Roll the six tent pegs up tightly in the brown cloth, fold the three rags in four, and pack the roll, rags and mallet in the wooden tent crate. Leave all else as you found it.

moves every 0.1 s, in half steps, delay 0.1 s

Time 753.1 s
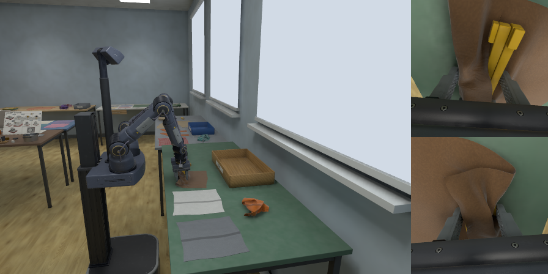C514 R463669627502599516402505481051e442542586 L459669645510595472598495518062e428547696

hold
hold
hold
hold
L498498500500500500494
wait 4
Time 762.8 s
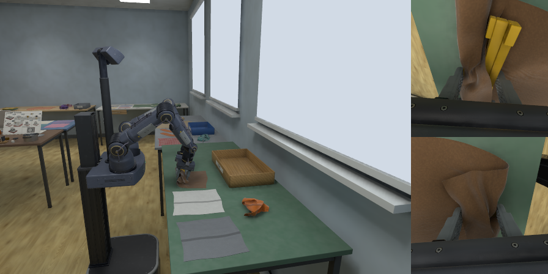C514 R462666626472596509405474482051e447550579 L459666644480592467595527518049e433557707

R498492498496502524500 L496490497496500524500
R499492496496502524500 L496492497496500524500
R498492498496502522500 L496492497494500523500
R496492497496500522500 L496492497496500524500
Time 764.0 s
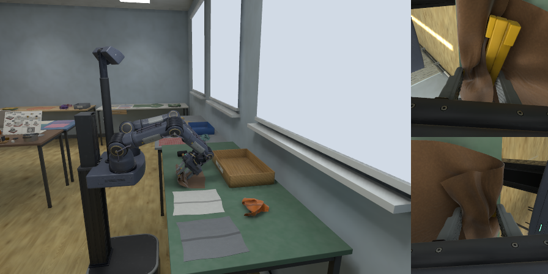C514 R462662624428569501432428487051e458570584 L458662642437566459568572513048e441579705

hold
hold
hold
L498498502
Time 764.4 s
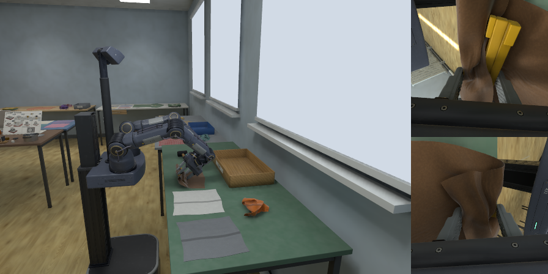C514 R462662624425566501435425487051e459573585 L458662642435563458565575512048e442582704

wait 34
R496496499500500500490
R494496499498500500513
R494494499
R494494501500500500500
hold
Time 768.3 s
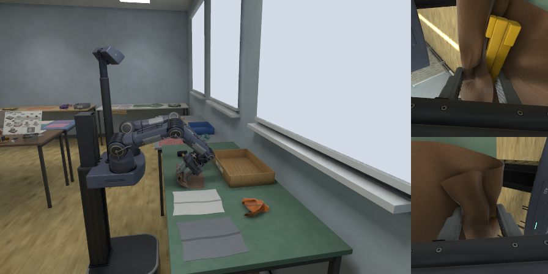C514 R462661624425566501434425488051e459572585 L458662642434563458565575511048e442582704

hold
hold
hold
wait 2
R510490502
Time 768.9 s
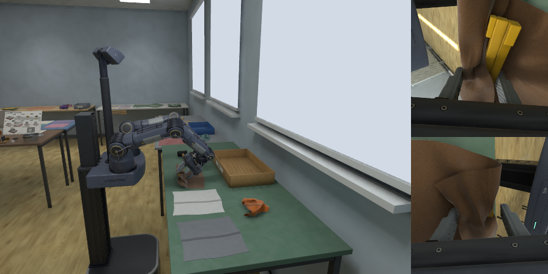C514 R461661624425566501435425488064e459572585 L458662642435563459565575512049e442582704

R522480504
R526474505
R523476506500500498505
R519478506503500494500
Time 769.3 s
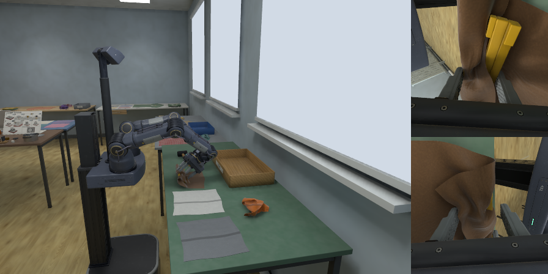C514 R466657624425566501434426488064e459572586 L458662642435563458565575512049e442582704

R513482504504500489512
R508488501504500476500
R500494500506500469500
R492494499506500465500
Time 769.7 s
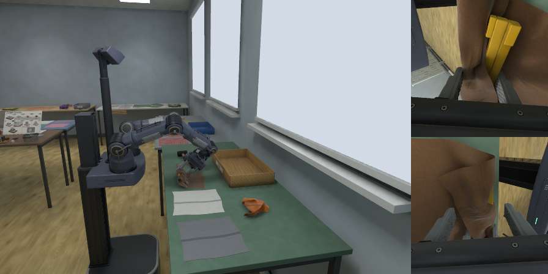C514 R469654625434575503426434486076e457567585 L458662642435563458565575512049e442582704

R490494498506500465500
R490492498507500463500
R490492498507500463500
R490494498506500465500
